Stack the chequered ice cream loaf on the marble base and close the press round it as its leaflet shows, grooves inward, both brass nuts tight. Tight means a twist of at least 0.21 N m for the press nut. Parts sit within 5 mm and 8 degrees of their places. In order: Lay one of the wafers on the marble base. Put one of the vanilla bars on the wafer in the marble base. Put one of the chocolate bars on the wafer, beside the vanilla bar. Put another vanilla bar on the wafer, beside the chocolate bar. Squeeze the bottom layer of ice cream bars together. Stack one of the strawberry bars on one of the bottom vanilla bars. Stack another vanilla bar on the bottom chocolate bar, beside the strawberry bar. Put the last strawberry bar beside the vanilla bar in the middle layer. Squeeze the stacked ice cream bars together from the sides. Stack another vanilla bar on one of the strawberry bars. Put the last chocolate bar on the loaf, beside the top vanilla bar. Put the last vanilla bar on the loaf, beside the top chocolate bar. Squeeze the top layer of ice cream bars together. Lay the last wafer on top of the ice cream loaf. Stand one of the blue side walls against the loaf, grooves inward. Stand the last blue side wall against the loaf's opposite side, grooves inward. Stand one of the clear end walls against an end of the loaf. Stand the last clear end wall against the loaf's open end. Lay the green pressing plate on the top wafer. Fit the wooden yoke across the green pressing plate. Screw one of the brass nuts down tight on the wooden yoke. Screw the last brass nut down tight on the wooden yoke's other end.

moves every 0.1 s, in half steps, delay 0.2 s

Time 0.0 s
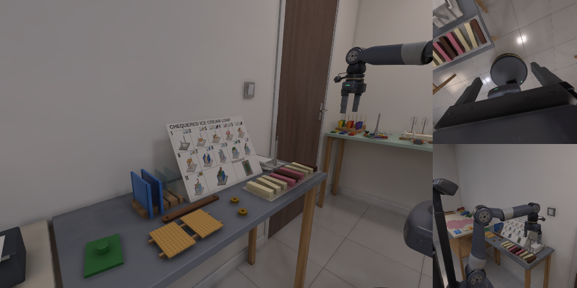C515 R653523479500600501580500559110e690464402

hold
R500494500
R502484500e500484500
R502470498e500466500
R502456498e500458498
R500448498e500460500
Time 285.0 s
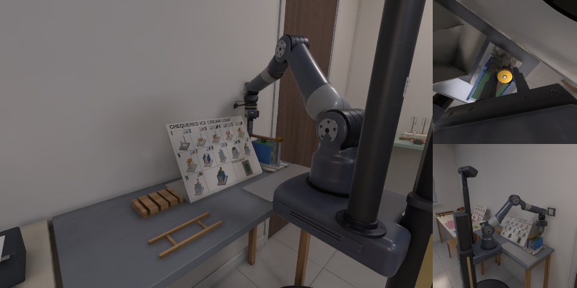C515 R549556524500600500477500597036e573462451

R500498498500388502500
R500498498500398502488
R500500498500436500500
R502498498500478500500
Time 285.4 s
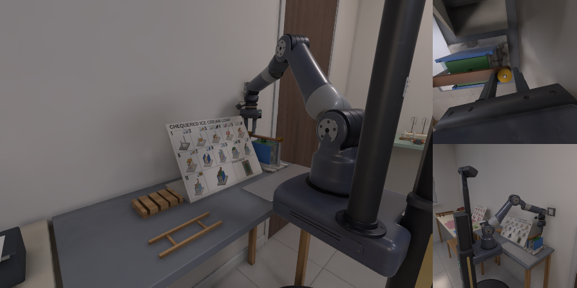C515 R549556524499600500412500548036e573462450

R500498500500496500500
hold
R502498500502500500494
hold
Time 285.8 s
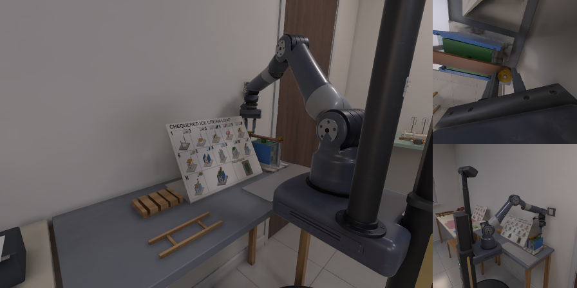C515 R550556524500600500405500530028e573462451

hold
R500498500500548500500
R500498500500594500500
R502498500500610500500
R502498500500614498500
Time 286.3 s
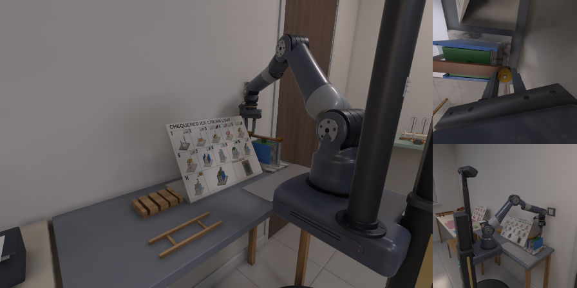C515 R549556524500600500420500560028e573462450

R502498500500614498500
R502498498500612498500
R502498498500614500500
R502498498500614500500
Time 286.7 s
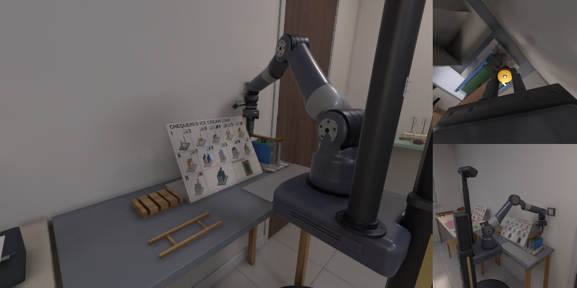C515 R549556524500600500503500600028e573462450

R502498498500612500500
R502498498500612500500
R502500498500612498500
R502500498500612498500
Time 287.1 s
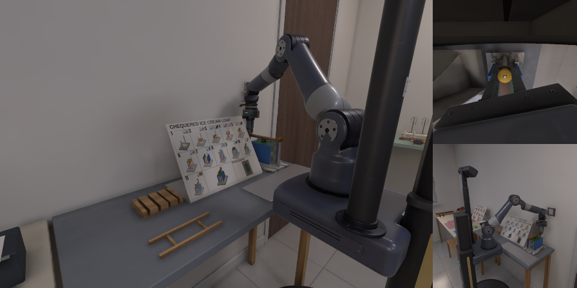C515 R549556524499600500570500572028e573462450

R500500498500612500500
R500500498500610500500
R500500498500612500500
R500500498500614500500
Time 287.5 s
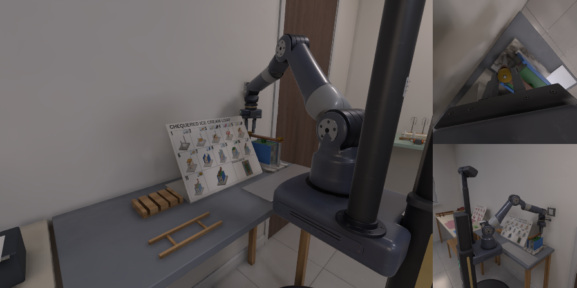C515 R550556524499600500599501485028e573462450

R500500498500612500500
R500500498498604500510
R500500498498564500508
R502498498500522498500
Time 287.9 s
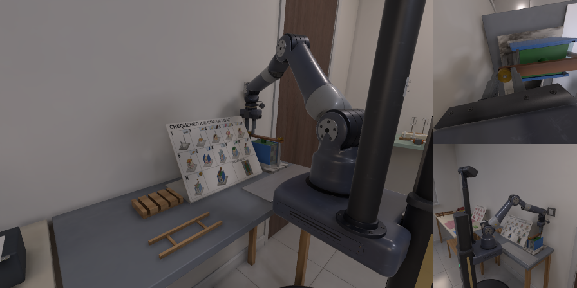C515 R550556524499600500564500423032e573462450

hold
R500498498500492500500
R500498500500450502500
R500498500500408502500
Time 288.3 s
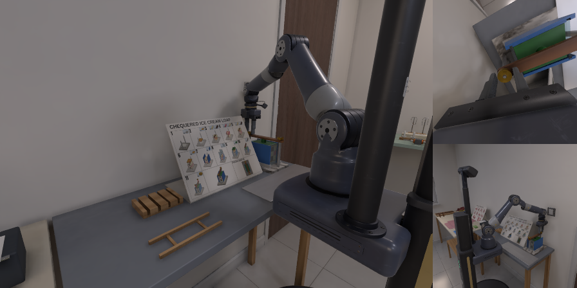C515 R550556524500600500558500419036e573462450

R502498498500390500500
R502498498500384500500
R500498498500382502500
R500498498500384502500
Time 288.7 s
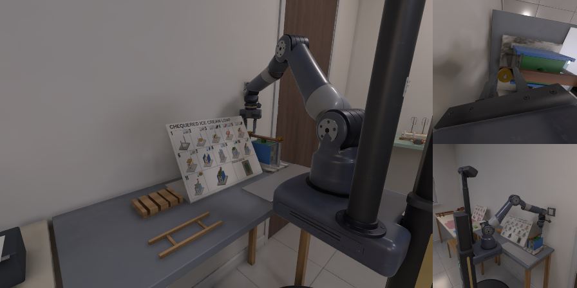C515 R550556524500600500599500483036e573462451

R502498498502384500500
R502498498502384500500
R500498498500384500500
R500498498500386500500
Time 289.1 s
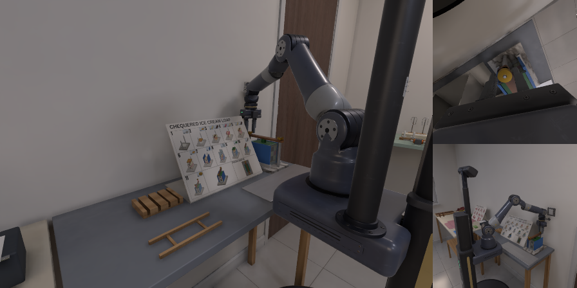C515 R550556524500600500576500565036e573462450

R500498498500386500500
R502498498500384500500
R502498498500382500500
R502498498500384502500
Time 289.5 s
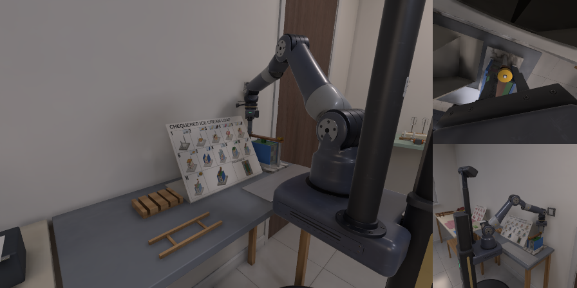C515 R549556524500600500500500600036e573462450

R500498498500384502500
R500500500500392500488
R500500500500432500500
R502498498500478500500
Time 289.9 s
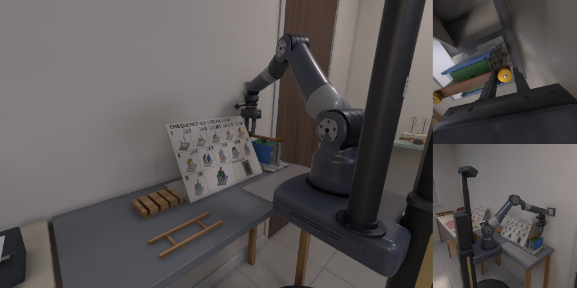C515 R549556524500600500424500565033e573462451

hold
hold
R500498498502500500493
R500498498502500500504
hold
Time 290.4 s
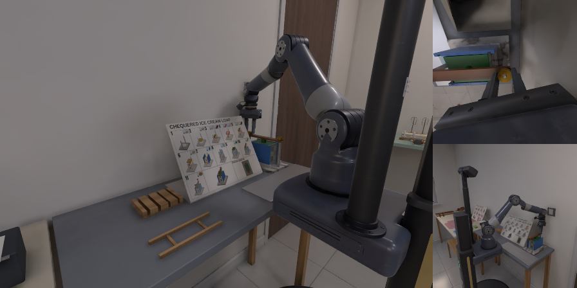C515 R550556524500600500418500557029e573462450

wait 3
R500498498500544500500
R500498498500588500500
R500498498500602500500
R500498498500604500500
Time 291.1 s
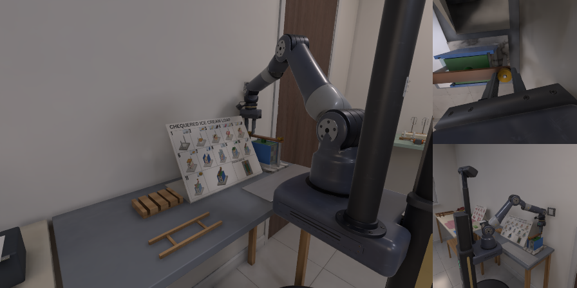C515 R550556524500600500440500580029e573462450

R500498498500606500500
R500498498500604500500
R500498498500604500500
R502498498500604500500
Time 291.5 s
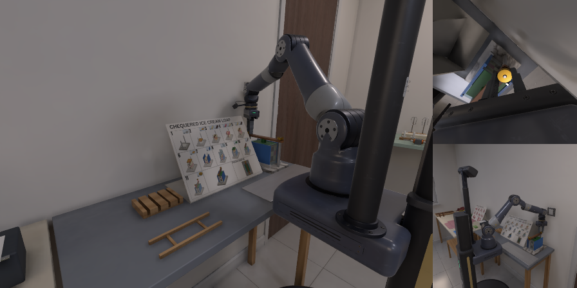C515 R550556524500600500514500599029e573462450

R502498498500606500500
R502498498500606500500
R500498498500608500500
R500498498500606500500
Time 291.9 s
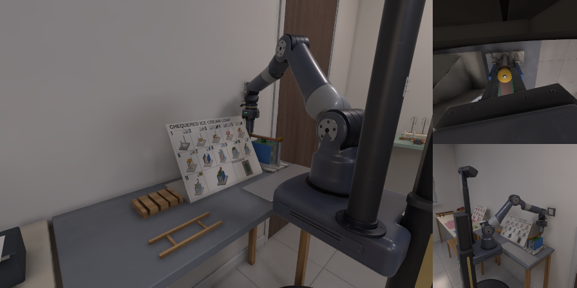C515 R550556524500600500574500568030e573462450

R500500498500604500500
R500500498500608500500
R500500498500606500500
R500498498500598500500
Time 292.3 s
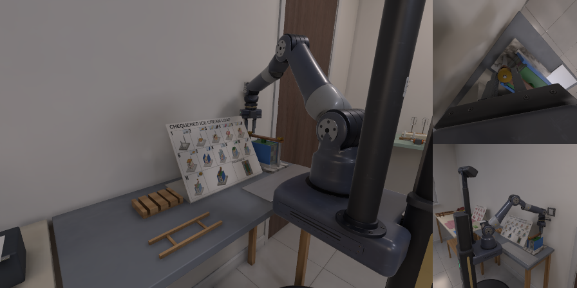C515 R550556524500600500600500495029e573462450

R500498498500564500500
R500498498500522500500
hold
hold
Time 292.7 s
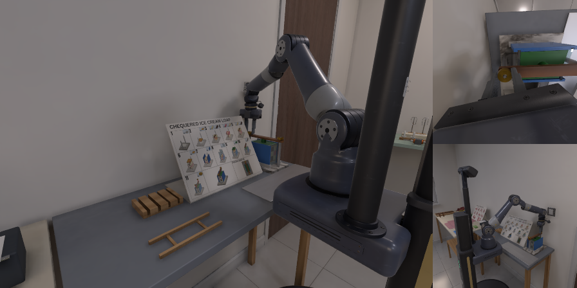C515 R550556524500600500582500442028e573462450

R502498500500502500510
hold
hold
R500500498500500500500
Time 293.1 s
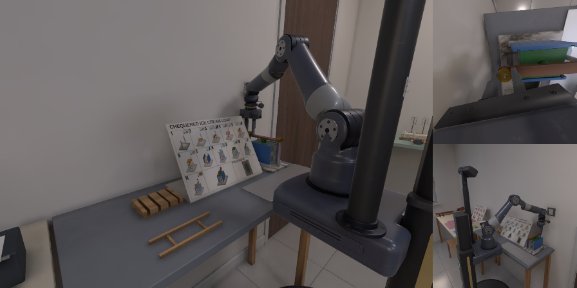C515 R550556524500600500581500442037e573462450

hold
hold
hold
R502498498500500500486
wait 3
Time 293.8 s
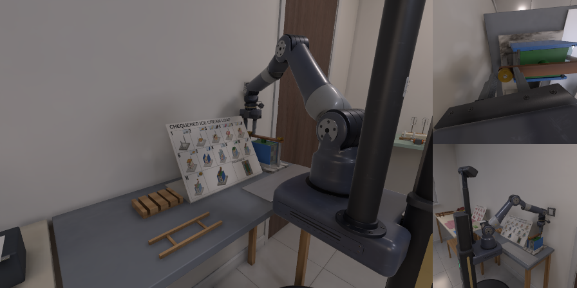C515 R550556524500600500581500442034e573462451

hold
R500498498500500500494
R500498498500510500500
R500498498500528500500
R500498498500532500500
R500498500500520500500
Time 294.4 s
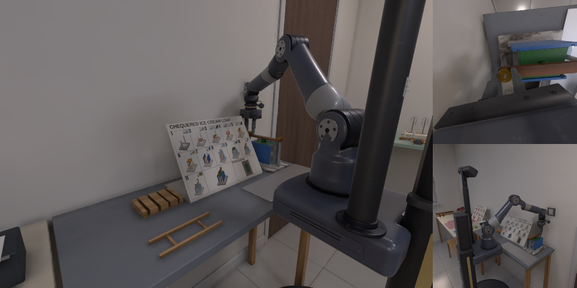C515 R550556524500600500576500435029e573462451

hold
hold
R500498498502502500511
hold
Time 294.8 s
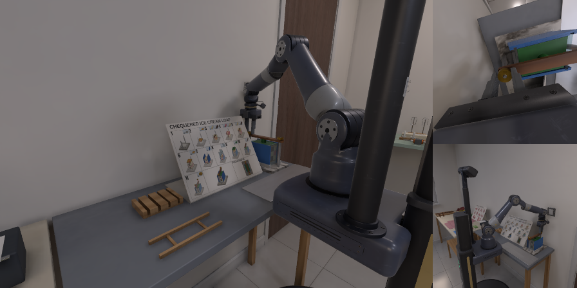C515 R550556524500600500570500429029e573463451

hold
hold
R502496498
R502486498
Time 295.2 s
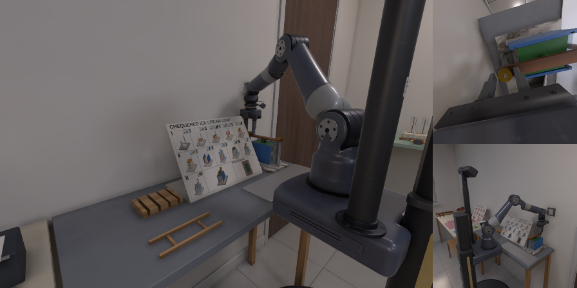C515 R549556524500600500570500429040e573462450

R504474499500498500500
R512466490500492500500
R524462478500484500500
R541454464500472500500
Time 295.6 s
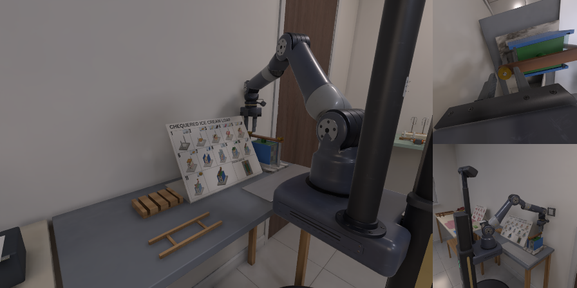C515 R551551522500600500573500432040e574460448

R550448456500464500500
R550450454500464500500
R543458461498468500500
R536466470498476500500
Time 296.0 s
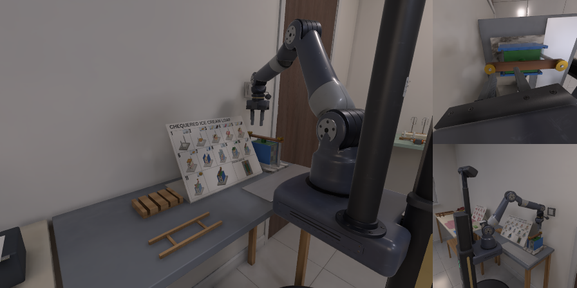C515 R560541515500600501586501449040e580451438

R529472474500480500500
R519482481500486500500
R512490490498492500500
R505494497
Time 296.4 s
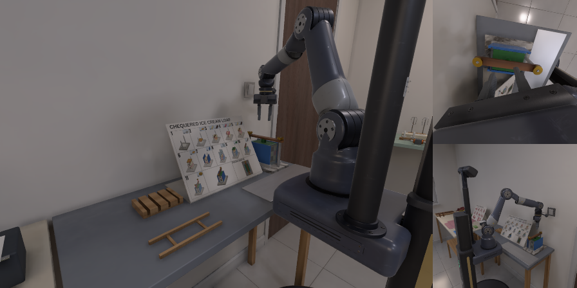C515 R566535509500600500593500464040e583446432

R502496498
hold
hold
hold
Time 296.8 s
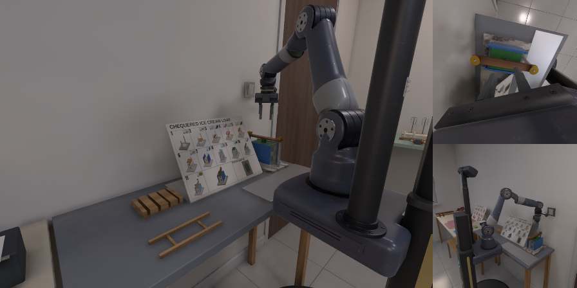C515 R567535509500600500594500465040e584446432

hold
hold
hold
hold
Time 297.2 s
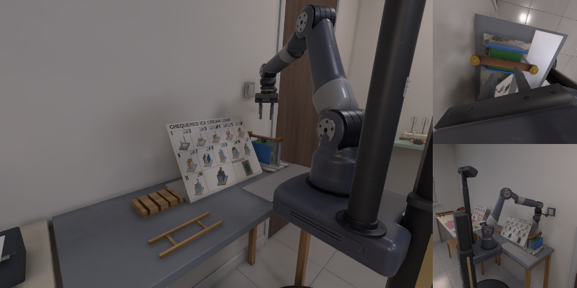C515 R567535509500600500594500465040e584446432

hold
hold
hold
hold
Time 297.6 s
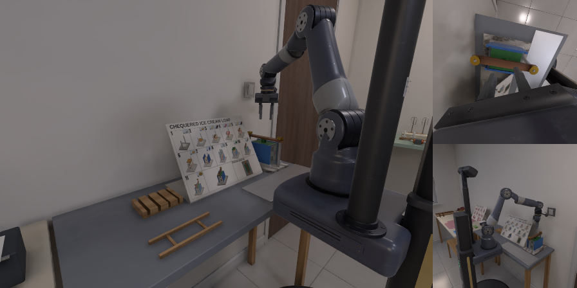C515 R567535509500600500594500465040e584446432

done
